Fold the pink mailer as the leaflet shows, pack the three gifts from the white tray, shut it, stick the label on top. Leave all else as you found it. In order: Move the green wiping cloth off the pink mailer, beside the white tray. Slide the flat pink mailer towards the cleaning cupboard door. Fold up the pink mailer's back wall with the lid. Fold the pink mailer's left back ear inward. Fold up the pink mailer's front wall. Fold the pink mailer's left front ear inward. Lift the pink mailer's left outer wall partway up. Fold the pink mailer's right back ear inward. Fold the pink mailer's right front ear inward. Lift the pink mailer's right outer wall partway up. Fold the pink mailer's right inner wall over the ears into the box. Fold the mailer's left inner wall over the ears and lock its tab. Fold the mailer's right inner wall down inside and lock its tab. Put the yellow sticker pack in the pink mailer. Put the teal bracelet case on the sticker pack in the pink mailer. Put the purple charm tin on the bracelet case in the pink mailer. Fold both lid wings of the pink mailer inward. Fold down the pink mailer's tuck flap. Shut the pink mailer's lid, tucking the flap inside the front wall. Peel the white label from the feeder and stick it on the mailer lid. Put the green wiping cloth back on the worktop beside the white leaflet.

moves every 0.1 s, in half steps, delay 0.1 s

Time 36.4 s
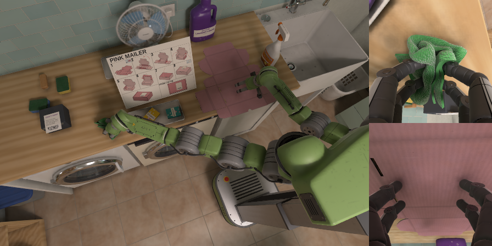C568 R599769420488593535406501467087t519449647i518552647m482552647r482448647e658725342 L413767353452586518465500406013t518517646i518488645m482486647r482515646e514700314

R547478555501504492500t500501500i500496500m500496500r500504500 Lt500497499i500504499m500507497r500494498
R557482567501504492500t500503500i500496500m500496500r500504500 Lt500498499i500503499m500506498r500495498
R558484569501502490500t500503500i500496500m500495500r500504500 Li500502500m500505499r500496499
R555486566501502490500t500504500i500496500m500495500r500505500 Lt500498500i500502500m500505499r500496499
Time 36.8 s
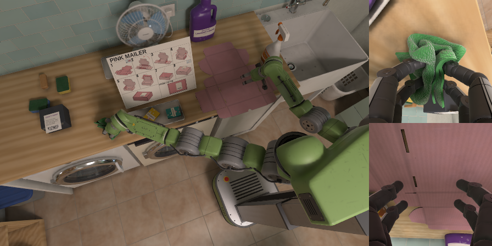C568 R608763431493593536405505469081t519451647i518548647m482547647r482453647e658722348 L413766353452586518465500406015t518518646i518487646m482485647r482516647e515701314

R553486561501504490500t500503500i500495500m500495500r500505500 Lt500499500i500501500m500504499r500497499
R542488549501504492500t500503500i500495500m500495500r500505500 L505502498
R530490534502502494500t500503500i500495500m500495500r500505500
R519494519t500504500i500495500m500495500r500505500 Li500501500
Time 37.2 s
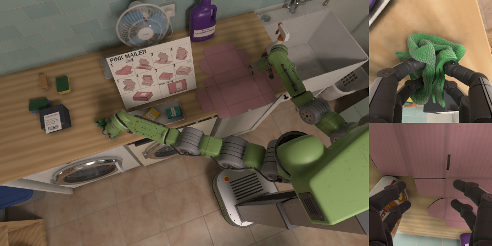C568 R619761444501593536405512471072t519455647i518542647m482542647r482458647e657719357 L413766353452586518465500406016t518518647i518486646m482485647r482518647e515701314

Rt500505500i500495500m500495500r500505500 Lm500503498r500497499
Rt500505500i500495500m500495500r500505500 Lm500503499
Rt500505500i500495500m500495500r500505500
Rt500505500i500495500m500495500r500505500
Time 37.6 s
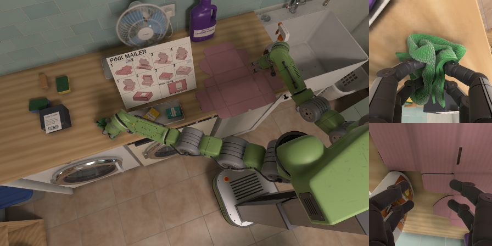C568 R621760447502593537405513471061t519460647i518537647m482536647r482464647e657718358 L413766353452586518465500406016t518518647i518486646m482484647r482518647e515701314

Rt500505500i500495500m500495500r500505500 Li500500501
Rt500505500i500494500m500495500r500505500
R501500498t500505500i500494500m500494500r500506500
Rt500505500i500494500m500494500r500506500 Lt500499500
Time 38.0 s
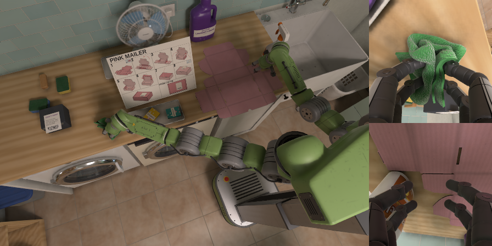C568 R621760447502593537405513471049t519466647i518531647m482530647r482470647e657718358 L413766353452586518465500406016t518518647i518486646m482484647r482518647e515701314

Rt500505500i500494500m500494500r500506500
Rt500505500i500494500m500494500r500506500
Rt500505500i500494500m500494500r500506500
Rt500505500i500494500m500494500r500506500
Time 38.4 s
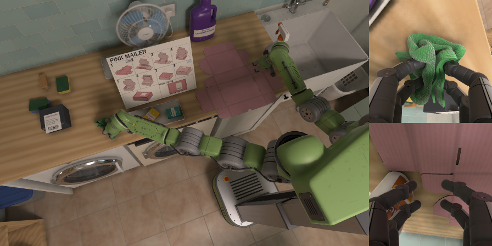C568 R621760447502593537405513471035t519473647i518524647m482523647r482477647e657718358 L413766353452586518465500406016t518519647i518486646m482484647r482518647e515701314

Rt500505500i500494500m500494500r500506500
Rt500505500i500494500m500494500r500506500 Lt500501500i500499501m500502500r500498500
Rt500505500i500494500m500494500r500506500 Lt500511503i500487504m500490503r500510503
Rt500505500i500494500m500494500r500506500 Lt500531505i500465506m500471504r500530505
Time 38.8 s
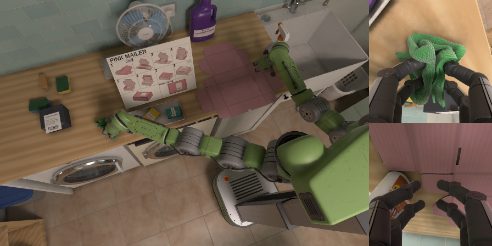C568 R621760447502593537405513471022t519479647i518517647m482516647r482484647e657718358 L413766353452586518465500406017t518519647i518486646m482484647r482518647e515701314

Rt500505500i500494500m500495500r500505500 Lt500544502i500456504m500456502r500546501
Rt500505500 Lt500541496i500457497m500455497r500540497
Rt500505500 Lt500525495i500469494m500468494r500529494
Rt500505500 Lt500509497m500483495
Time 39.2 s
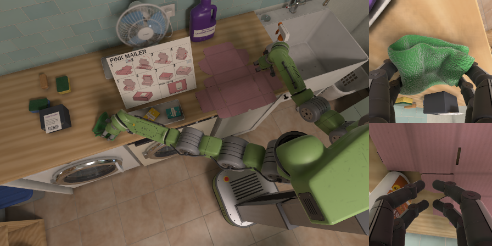C568 R621760447502593537405513471009t519485647i518510647m482510647r482489647e657718358 L413767353452586518465500406102t518562650i518445652m482443651r482559651e515701314

Rt500503499i500495498m500495498r500505498 Lt500503499
Rt500502499i500495498m500494498r500506498 Lt500503499
Rt500501500i500501500m500501500r500499500
Rr500498501
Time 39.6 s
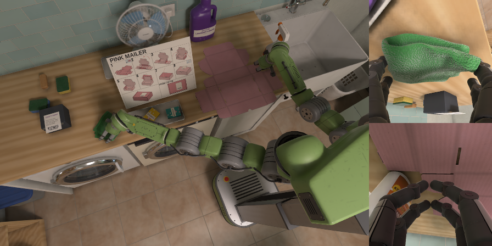C568 R621760447502593537405513471000t519490646i518506646m482507646r482493646e657718358 L413766353452586518465500406126t518573647i518427647m482427647r482573647e515701314

Lt500499500i500499500
Rm500501500r500499500 Lt500499500
L507488498
L512468496
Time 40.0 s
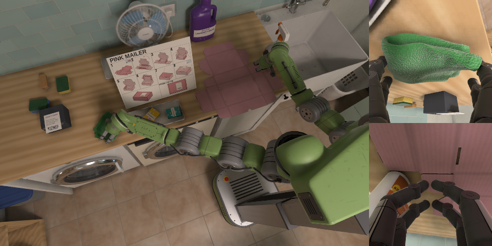C568 R621760447502593537405513471003t519491646i518509647m482510647r482491647e657718358 L413766353452586518465500406126t518574647i518426647m482427647r482573647e515701314

L522452493
L526440492
L532436492498502499500t500495500i500505500m500505500r500495500
L544440494498504495500t500489500i500510500m500510500r500490500e520514498
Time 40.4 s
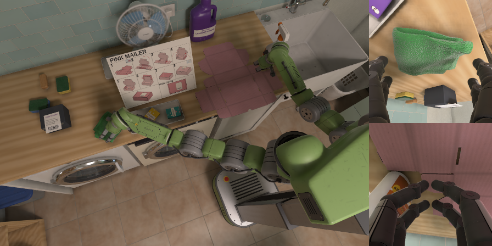C568 R621760447502593537405513471003t519491646i518509647m482509646r482491646e657718358 L416757352452586518465500406126t518574646i518426647m482426646r482573647e519706313

L560452498496506488500t500488500i500511500m500512500r500488500e518514502
L582466501492510480500t500490500i500510500m500511500r500489500
L598478505489512477500t500493500i500511500m500511500r500489500
L603486509487514476500t500495500i500511500m500512500r500489500
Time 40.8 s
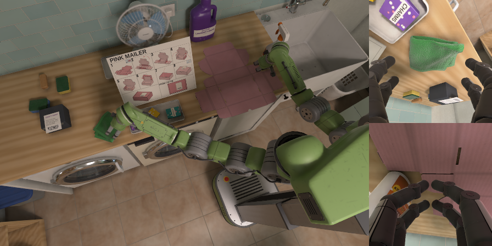C568 R621760447502593537405513471003t519491646i518509647m482509646r482491646e657718358 L429747351459590517461500408107t518561647i518438647m482439647r482561647e524709312

L603488515490516480500t500495500i500510500m500511500r500489500
L603492521493518485500t500494500i500510500m500511500r500489500
L603498528494518487500t500493500i500511500m500512500r500488500
L600500535496518492500t500492500i500511500m500512500r500488500
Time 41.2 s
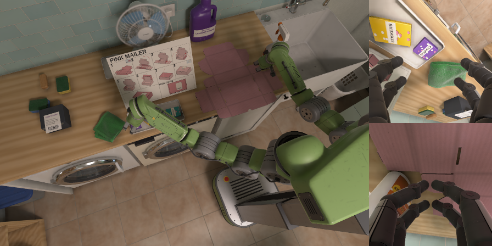C568 R621760447502593537405513471003t519491646i518509647m482509646r482491646e657718358 L451745355473595514451499413087t518553647i518451647m482453647r482547647e533712313

L599502539497520497500t500491500i500511500m500512500r500488500
L598506541498520499500t500491500i500512500m500512500r500488500
L597506543500520500500t500492500i500512500m500512500r500488500
L599506543499520502500t500490500i500513500m500512500r500488500
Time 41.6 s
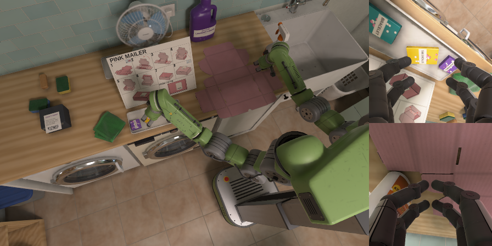C568 R621760447502593537405513471003t519491646i518509647m482509646r482491646e657718358 L473746363477596515439498421063t518543647i518464647m482467647r482533647e546717314

L599506543497520501500t500488500i500512500m500506500r500494500
L597506543497520501500t500488500i500506500m500506500r500494500
L597506543499520502500t500487500i500505500
Re499498502 L597504543500520500500t500495498i500510497m500510497r500490497e542518502
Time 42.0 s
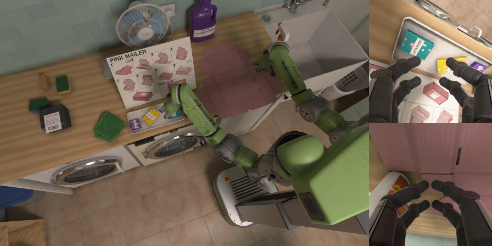C568 R621760447502593537405513471003t519491646i518509647m482509646r482491646e657718358 L493747372477596518428495431036t518529647i518478647m482477647r482523647e558721313

L598504541500520500500t500498500i500502500m500501500r500499500
L597506543499520502500t500498499i500502499m500502499r500498499
L597506543499520502500t500488497i500512495m500512495r500487495
L595506544499520502500t500498500i500498500m500498500r500502500
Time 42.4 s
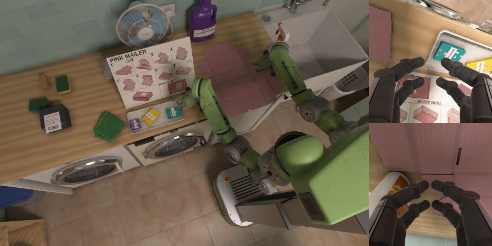C568 R621760447502593537405513471003t519491646i518509647m482509646r482491646e657718358 L514748381478595520419493442025t518523646i518482646m482482646r482518646e567725313

L592508547499518504500t500501502m500495502r500505502
L586512556501516504500t500504502
L577518565503516503500
L567520575503512503500
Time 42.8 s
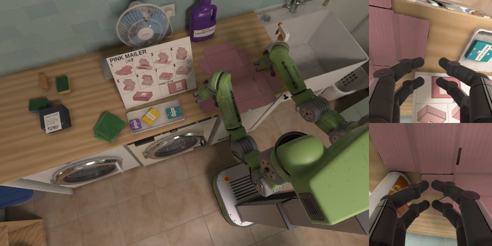C568 R621760447502593537405513471003t519491646i518509647m482509646r482491646e657718358 L534750392477595523412490454023t518520647i518482646m482481646r482519646e574726315

R499500504 L556524581502510505500
R494502517 L543524587502508505500
R491502526 L526524590503506503500
R490502528 L499522593
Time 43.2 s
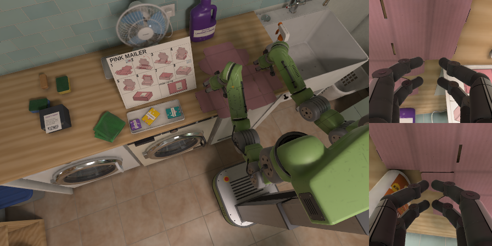C568 R620760449502593537405513471003t519491646i518509647m482509646r482491646e656718360 L547755410476594525409487460023t518520647i518481646m482480647r482520647e577725325

R490502528 L476520591504502501500
R490502528 L465518587
R491500526 L463514576
R491500526 L469508557
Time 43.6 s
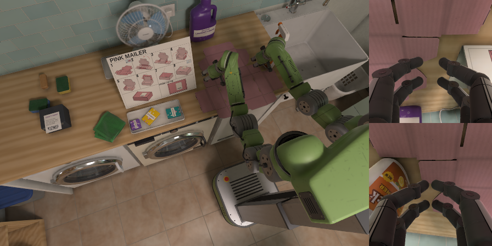C568 R618761456502593537405513471003t519491646i518509647m482509646r482491646e654715366 L544761431476593526408487462024t518520647i518481646m482480647r482520647e574719340

R489502526 L479504535
R489502526 L489500513
R491500526 L496498501
R491500526
